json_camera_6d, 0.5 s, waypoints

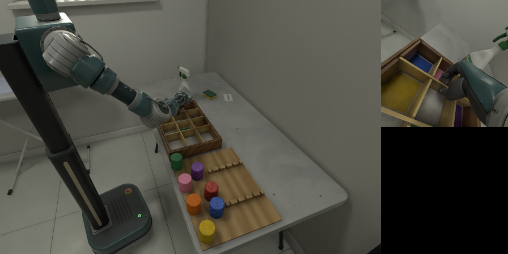R -83 -88 1293, -3 74 68, -35 -64 68, 9, tips 15 35 124, 24 59 126, 6 59 126, -10 41 64, -21 39 58. Base. Camera 815, 0 -78 -63
{"arm": {"position": [-0.083, -0.088, 1.293], "rotation": [-0.937, 0.217, -0.273, -0.348, -0.642, 0.684], "gripper": 0.009, "thumb": [0.015, 0.035, 0.124], "index": [0.024, 0.059, 0.126], "middle": [0.006, 0.059, 0.126], "ring": [-0.010, 0.041, 0.064], "little": [-0.021, 0.039, 0.058]}, "base": [0.000, 0.000, 0.000]}

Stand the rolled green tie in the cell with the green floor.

{"arm": {"position": [-0.083, -0.108, 1.277], "rotation": [-0.937, 0.217, -0.274, -0.348, -0.641, 0.684], "gripper": 0.009, "thumb": [0.015, 0.035, 0.125], "index": [0.024, 0.059, 0.126], "middle": [0.006, 0.059, 0.126], "ring": [-0.010, 0.040, 0.066], "little": [-0.022, 0.039, 0.059]}, "base": [0.000, 0.000, 0.000]}
